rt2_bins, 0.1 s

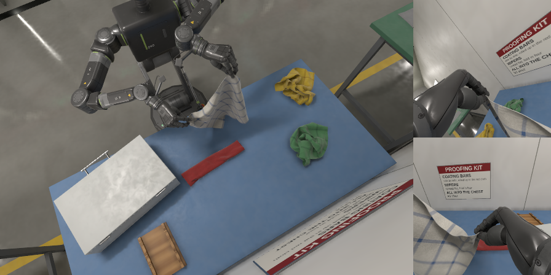R 586 -65 1108, 36 63 -69, 93 -22 29, 0, tips 15 44 124, 27 47 125, 6 49 126, -10 43 56, -22 42 51. L 580 155 1284, 53 38 -76, -62 -45 -65, 0, tips 15 -43 124, 24 -48 125, 6 -47 125, -10 -43 56, -22 -42 51. Base. Camera 1054 -152 2019, -36 12 -92, 46 88 -6

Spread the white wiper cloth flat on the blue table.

0 127 124 133 120 126 132 255 128 128 128 128 128 128 128 128 128 128 128 128 128 128 128 128 128 127 127 128 121 255 128 128 128 128 128 128 128 128 128 128 128 128 128 128 128 128 128 128
